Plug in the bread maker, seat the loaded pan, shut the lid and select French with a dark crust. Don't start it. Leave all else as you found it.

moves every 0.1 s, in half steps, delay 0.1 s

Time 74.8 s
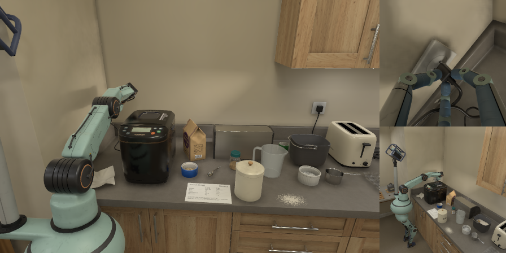C522 R363623605428567517569572504021t500490644i515517646m484516647e400580508

R490504503500500498500
hold
hold
R482502502
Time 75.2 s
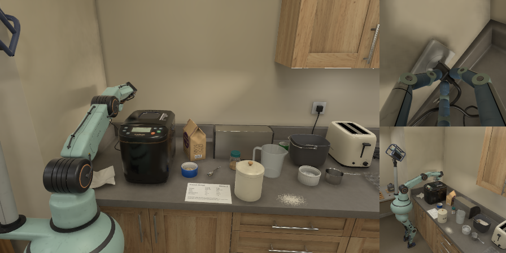C522 R363623605430569517571570504018t500490644i515514647m485513647e400579508

Rm508491496
hold
hold
hold
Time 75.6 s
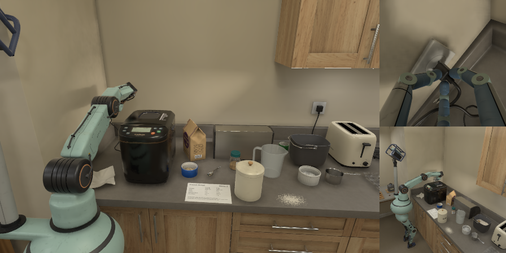C522 R363623605430569517570571504017t500490644i515513647m485513647e400579508

R476502501
R471500502
R465500503
R461502503
R459502503
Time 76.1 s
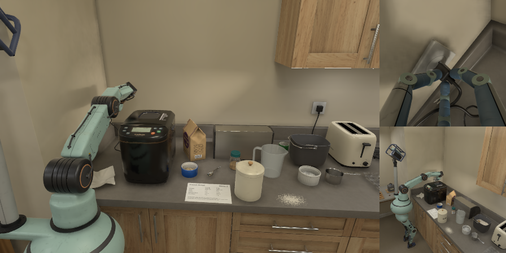C522 R363622605430569517571571504020t500490644i515516647m484515647e400579508

R457504502
hold
hold
R492502503500500500500
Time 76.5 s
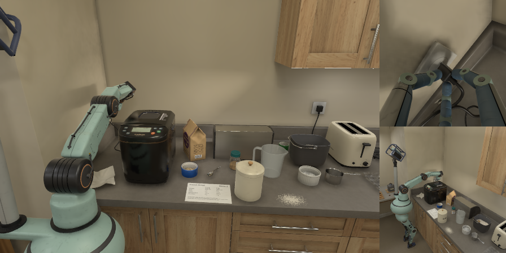C522 R362622605430570517571570504022t500490644i515518647m485518647e399579508

hold
hold
hold
hold
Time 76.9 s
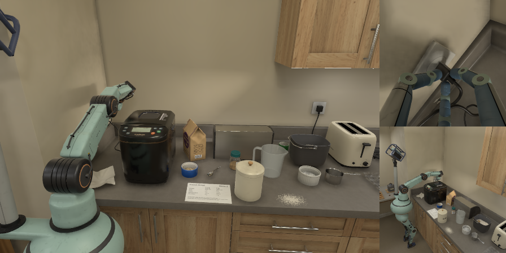C522 R363622605432571517572569503019t500490644i515515647m485515647e399579508

hold
hold
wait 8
R492500499t500494502i498495499m503494499
R502502498i498494499m503493499
